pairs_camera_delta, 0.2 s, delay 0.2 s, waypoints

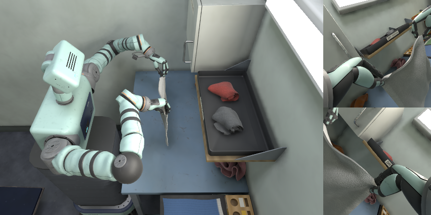R 15 18 969, 36 53 77, 90 -41 -14, 0, tips 12 30 105, 18 43 106, 4 42 106. L 7 -171 1123, 22 87 43, -90 0 44, 0, tips 12 -30 105, 18 -43 106, 3 -42 106. Base. Camera 1072, -2 -63 -77

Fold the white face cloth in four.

R: rotation rx=+0.6 ry=-0.4 rz=+0.1 thumb thumb_x=+7 thumb_y=+39 thumb_z=-23 index index_x=-2 index_y=-25 index_z=-14 middle middle_x=+1 middle_y=-15 middle_z=-10 | L: position x=+0 y=+0 z=+0 rotation rx=+0.4 ry=-0.1 rz=+0.0 thumb thumb_x=+6 thumb_y=-39 thumb_z=-24 index index_x=-3 index_y=+26 index_z=-15 middle middle_x=+1 middle_y=+13 middle_z=-8 | base forward=+1 left=+0 turn_left=+0.0
